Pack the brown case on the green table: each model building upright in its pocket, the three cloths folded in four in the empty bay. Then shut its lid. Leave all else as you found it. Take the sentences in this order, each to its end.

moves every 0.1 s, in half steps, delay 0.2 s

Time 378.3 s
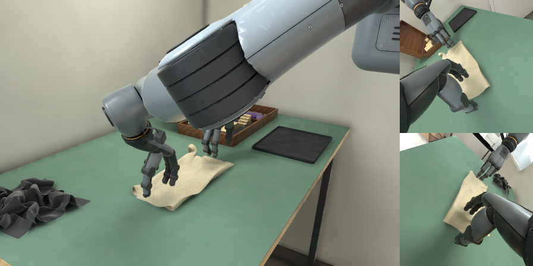C520 R517599485505600508441510420068t517504624i527588625m506589624r487540567e575476523 L476599426495599491450490414068t517495624i527411625m506411624r487460566e501517339

R501516498 L504516497
hold
hold
hold
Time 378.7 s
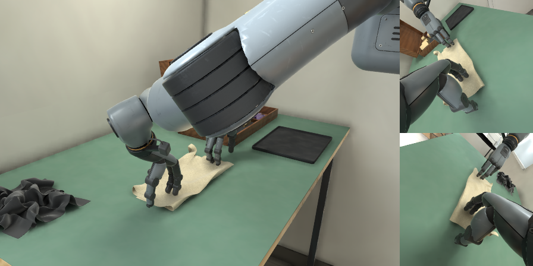C520 R519604485506599509441510420068t517504624i527588625m506589624r487540567e575481523 L477604425495599491450489414068t517495624i527411625m506411624r487460566e502519339

hold
R500502500 L500502500
hold
R500502500 L500502500
R502502501 L500502500
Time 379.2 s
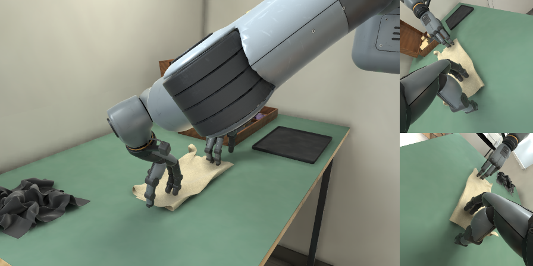C520 R519604485506599509441510420068t517504624i527588625m506589624r487540567e575481523 L477604425495599491450489414068t517495624i527411625m506411624r487460566e502519339

L500504500
R500502500
R500504500 L500502500
L500502500
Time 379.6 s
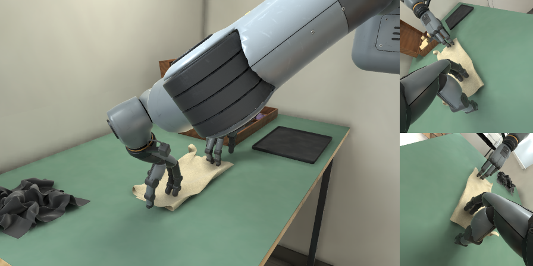C520 R519604485506599509441510420068t517504624i527588625m506589624r487540567e575481523 L477605425495599491450489414068t517495624i527411625m506411624r487460566e502519339

L500504500
R500502500
hold
hold
